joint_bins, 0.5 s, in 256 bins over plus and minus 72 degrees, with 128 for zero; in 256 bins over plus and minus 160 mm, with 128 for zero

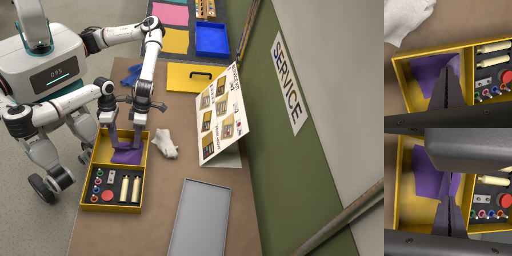R joints 106 3 -95 94 -93 93 -131, 453 23 85, 32 -14 -94, 60 -73 32, 2. L joints 120 31 -120 95 -61 57 96, 516 82 86, 15 -30 -94, 66 -68 32, 2. Torso joints 239. Base. Camera 1078 -420 1131, -34 54 -77, 75 65 13

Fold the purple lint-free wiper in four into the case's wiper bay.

126 111 119 123 121 131 141 0 127 146 120 148 111 107 134 0 128 128 128 128
